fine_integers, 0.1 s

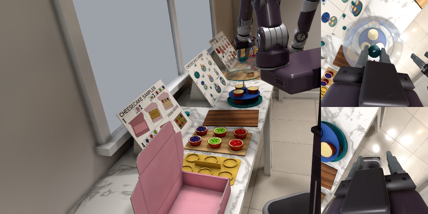R 425 -139 156, 33 5 -94, 13 -99 0, 69. L 475 118 274, 34 -5 -94, -17 -99 0, 35. Base. Camera -912 774 686, 91 -9 -39, -17 -97 -17
42489,-13883,15619,-30648,-1987,-5303,6871,47504,11754,27450,30575,-2563,5430,3477,0,0,0

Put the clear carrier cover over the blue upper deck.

42466,-13883,15635,-30659,-1991,-5312,6871,47456,11860,27469,30575,-2560,5440,2106,1,-2,0
